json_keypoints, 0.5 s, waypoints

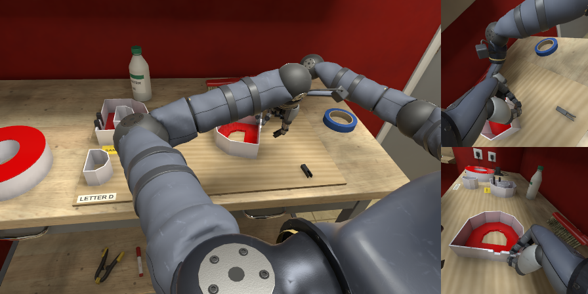R 638 -91 53, -31 29 -91, 67 75 1, 0, tips 15 32 124, 18 46 124, 6 46 62, -10 43 55, -22 42 51. L 505 -96 125, -1 -5 -100, -88 47 -2, 1, tips 15 -36 125, 16 -59 125, 7 -44 65, -10 -41 58, -21 -41 52. Base. Camera -5 281 587, 69 -27 -67, -31 -95 6
{"right": {"points": [675.3, -125.1, 161.9, 631.5, -98.3, 53.1, 644.8, -83.4, 53.2], "thumb": [14.5, 31.8, 123.6], "index": [18.3, 46.1, 124.0], "middle": [6.1, 45.6, 62.0], "ring": [-9.9, 43.2, 55.5], "little": [-21.8, 41.8, 51.0]}, "left": {"points": [505.3, -89.7, 244.9, 495.5, -90.8, 124.9, 513.6, -100.4, 125.2], "thumb": [15.1, -36.1, 124.5], "index": [15.6, -59.3, 125.4], "middle": [6.7, -44.1, 64.9], "ring": [-9.8, -41.5, 57.6], "little": [-21.3, -40.9, 52.3]}, "base": [0.0, 0.0, 0.000]}

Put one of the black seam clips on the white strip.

{"right": {"points": [675.3, -125.5, 161.9, 631.4, -98.7, 53.0, 644.8, -83.8, 53.1], "thumb": [19.4, 44.5, 119.6], "index": [19.7, 33.5, 118.3], "middle": [6.1, 45.7, 62.0], "ring": [-10.1, 42.7, 55.8], "little": [-21.2, 41.1, 51.3]}, "left": {"points": [534.0, -43.9, 238.4, 536.0, -89.4, 126.9, 555.5, -84.8, 127.2], "thumb": [17.1, -43.1, 122.6], "index": [16.6, -52.0, 123.3], "middle": [6.6, -44.0, 64.7], "ring": [-9.8, -42.5, 57.6], "little": [-20.7, -40.9, 52.2]}, "base": [-0.1, 0.0, 0.000]}
